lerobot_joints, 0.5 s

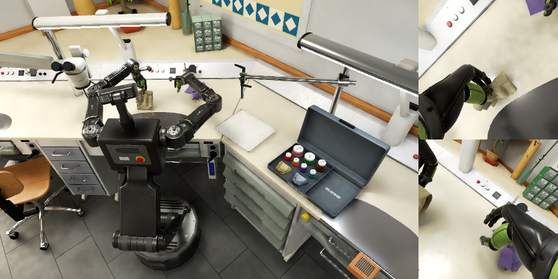R joints 92 37 -88 79 81 -43 30, 650 -108 106, 11 30 -95, 92 33 21, 31, tips 15 24 124, 24 70 125, 6 70 126, -10 40 66, -21 39 59. L joints 98 19 -85 58 85 -91 40, 591 120 112, -43 -1 -90, -90 -1 43, 0, tips 17 -46 122, 22 -60 125, 3 -53 123, -10 -43 56, -22 -42 51. Torso joints 357. Base. Camera -938 -536 1235, 69 10 -71, 8 -99 -6
{"right_j1.pos": 91.7, "right_j2.pos": 37.2, "right_j3.pos": -87.6, "right_j4.pos": 79.5, "right_j5.pos": 81.2, "right_j6.pos": -43.3, "right_j7.pos": 30.1, "right_grip.pos": 32, "right_thumb_x.pos": 15.3, "right_thumb_y.pos": 23.5, "right_thumb_z.pos": 124.4, "right_index_x.pos": 23.9, "right_index_y.pos": 69.6, "right_index_z.pos": 125.3, "right_middle_x.pos": 6.2, "right_middle_y.pos": 69.5, "right_middle_z.pos": 125.5, "right_ring_x.pos": -10.0, "right_ring_y.pos": 40.2, "right_ring_z.pos": 66.2, "right_little_x.pos": -21.2, "right_little_y.pos": 38.7, "right_little_z.pos": 59.2, "left_j1.pos": 97.5, "left_j2.pos": 19.3, "left_j3.pos": -84.7, "left_j4.pos": 58.4, "left_j5.pos": 84.9, "left_j6.pos": -91.2, "left_j7.pos": 39.6, "left_grip.pos": 0, "left_thumb_x.pos": 16.6, "left_thumb_y.pos": -45.5, "left_thumb_z.pos": 121.5, "left_index_x.pos": 22.1, "left_index_y.pos": -59.7, "left_index_z.pos": 125.3, "left_middle_x.pos": 2.8, "left_middle_y.pos": -53.1, "left_middle_z.pos": 123.2, "left_ring_x.pos": -10.4, "left_ring_y.pos": -42.7, "left_ring_z.pos": 55.5, "left_little_x.pos": -22.2, "left_little_y.pos": -41.6, "left_little_z.pos": 50.6, "t1.pos": 357.4, "forward.pos": 0.0, "left.pos": 0.0, "turn_left.pos": 0.0}

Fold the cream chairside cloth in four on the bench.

{"right_j1.pos": 91.7, "right_j2.pos": 37.2, "right_j3.pos": -87.6, "right_j4.pos": 79.5, "right_j5.pos": 81.2, "right_j6.pos": -43.3, "right_j7.pos": 30.1, "right_grip.pos": 32, "right_thumb_x.pos": 15.5, "right_thumb_y.pos": 23.4, "right_thumb_z.pos": 124.4, "right_index_x.pos": 23.9, "right_index_y.pos": 69.7, "right_index_z.pos": 125.3, "right_middle_x.pos": 6.2, "right_middle_y.pos": 69.7, "right_middle_z.pos": 125.5, "right_ring_x.pos": -10.0, "right_ring_y.pos": 40.3, "right_ring_z.pos": 66.4, "right_little_x.pos": -20.9, "right_little_y.pos": 38.7, "right_little_z.pos": 59.2, "left_j1.pos": 96.9, "left_j2.pos": 15.9, "left_j3.pos": -84.8, "left_j4.pos": 50.9, "left_j5.pos": 84.2, "left_j6.pos": -90.0, "left_j7.pos": 35.5, "left_grip.pos": 0, "left_thumb_x.pos": 19.9, "left_thumb_y.pos": -71.9, "left_thumb_z.pos": 106.6, "left_index_x.pos": 20.5, "left_index_y.pos": -42.5, "left_index_z.pos": 118.4, "left_middle_x.pos": 4.7, "left_middle_y.pos": -41.8, "left_middle_z.pos": 116.9, "left_ring_x.pos": -10.6, "left_ring_y.pos": -42.9, "left_ring_z.pos": 55.3, "left_little_x.pos": -21.8, "left_little_y.pos": -41.5, "left_little_z.pos": 50.5, "t1.pos": 357.4, "forward.pos": -0.2, "left.pos": 0.0, "turn_left.pos": 0.0}
